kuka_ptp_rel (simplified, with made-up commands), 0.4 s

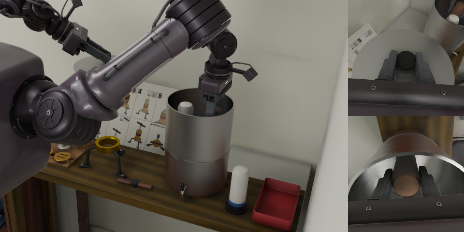R joints -33 140 27 95 -68 38 -144, 502 -343 206, -1 0 -100, -100 -6 1, 42. L joints 131 51 -112 127 -32 0 122, 489 -3 311, 49 -66 -56, -80 -60 0, 29. Torso joints 626. Base. Camera -478 -738 751, 79 41 -46, 48 -88 4

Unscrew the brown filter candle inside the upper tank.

R: PTP_REL {A1 1.91, A2 1.54, A3 -3.35, A4 0.84, A5 3.78, A6 1.62, A7 -22.36}
R: GRIP(31.0)
L: PTP_REL {A1 0.10, A2 -0.06, A3 0.08, A4 -0.05, A5 -0.09, A6 0.10, A7 0.12}
L: GRIP(0.7)
SET_torso({t1 -0.9})
